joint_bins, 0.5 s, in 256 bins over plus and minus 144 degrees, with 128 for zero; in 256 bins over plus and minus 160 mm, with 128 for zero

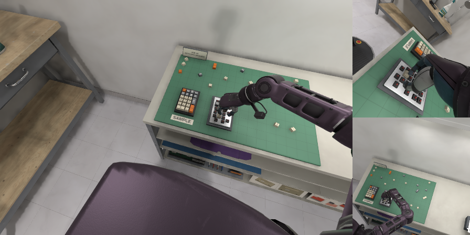R joints 75 34 -98 92 99 -52 -47, 457 -32 60, 1 -11 -99, -13 99 -11, 11, tips 12 22 104, 13 56 106, 6 36 59, -8 35 52, -18 34 47. Torso joints 737. Base. Camera 109 25 588, 42 20 -89, 42 -91 0

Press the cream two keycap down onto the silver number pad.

127 127 128 127 128 129 127 38 128 128 128 127 129 128 128 129 129 128 128 131 128 128 129 128 128 128 128
